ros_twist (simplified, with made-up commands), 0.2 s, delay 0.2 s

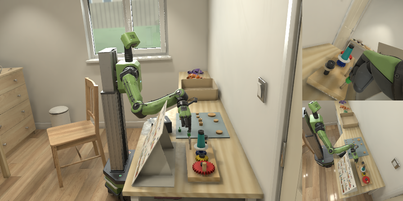R 482 -665 112, 10 -32 -94, 3 -94 33, 0, tips 21 44 80, 17 48 125, 6 44 74, -10 40 66. Base. Camera 442 -1955 737, -12 94 -32, 99 10 -6

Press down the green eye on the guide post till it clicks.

twist: {linear: {x: -0.002, y: 0.003, z: 0.028}, angular: {x: 0.00, y: 0.00, z: 0.00}}
gripper: {position: 0.000}
thumb: {thumb_x: 0.000, thumb_y: 0.000, thumb_z: 0.000}
index: {index_x: 0.000, index_y: 0.000, index_z: 0.000}
middle: {middle_x: 0.000, middle_y: 0.000, middle_z: 0.000}
ring: {ring_x: 0.000, ring_y: 0.000, ring_z: 0.000}
cmd_vel: {linear: {x: 0.000, y: 0.000}, angular: {z: 0.00}}
